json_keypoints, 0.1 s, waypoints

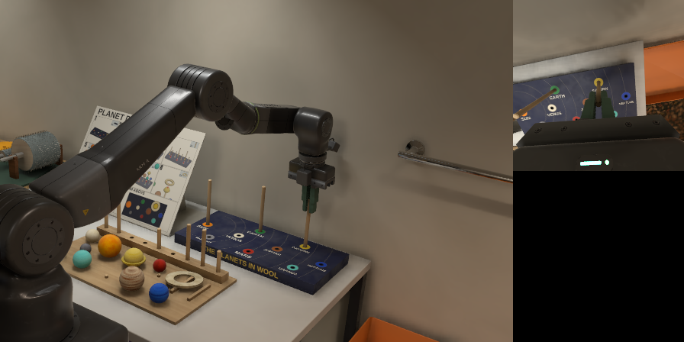R 818 -147 143, 9 -1 -100, -12 -99 0, 9. Base. Camera -483 -713 731, 82 46 -34, 51 -86 7
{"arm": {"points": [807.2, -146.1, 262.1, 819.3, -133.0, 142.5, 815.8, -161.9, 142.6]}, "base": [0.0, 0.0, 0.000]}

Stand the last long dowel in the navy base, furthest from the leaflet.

{"arm": {"points": [807.4, -145.9, 258.1, 820.1, -126.5, 138.5, 815.0, -168.4, 138.6]}, "base": [-0.2, 0.1, 0.000]}
